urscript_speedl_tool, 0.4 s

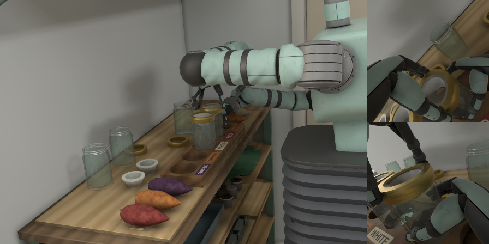R 60 466 1421, -18 40 -90, -98 1 20, 70, tips 13 -1 105, 18 82 105, 4 82 106. L 56 396 1418, -1 100 0, 94 0 -34, 79, tips 12 6 104, 18 -84 106, 3 -87 105. Base. Camera 539, -3 30 95, 100 9 0

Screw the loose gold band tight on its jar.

speedl(in_tool([0.000, 0.000, 0.000, 0.00, 0.00, 0.00]), a=5) # right
rq_move(79) # right
set_thumb([0.000, 0.000, 0.000]) # right
set_index([0.000, 0.000, 0.000]) # right
set_middle([0.000, 0.000, 0.000]) # right
speedl(in_tool([-0.002, -0.001, 0.008, 0.00, 0.00, -0.28]), a=5) # left
rq_move(67) # left
set_thumb([0.001, -0.010, 0.002]) # left
set_index([-0.001, 0.003, 0.002]) # left
set_middle([0.001, 0.005, 0.000]) # left
set_base([0.000, 0.000, 0.000])
